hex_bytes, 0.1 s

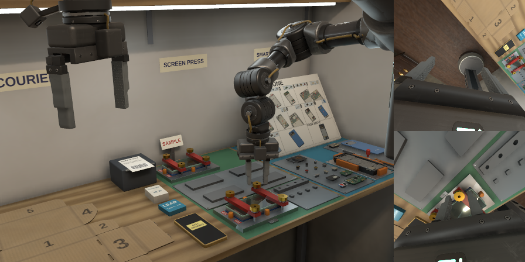R 162 475 1058, 0 100 0, 100 0 5, 36. L -150 133 560, 0 100 0, 44 0 90, 110. Base. Camera 1391, -1 29 96, 100 3 0

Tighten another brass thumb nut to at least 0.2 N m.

7A37C17E980180354DAB1800800800800800800000800800800
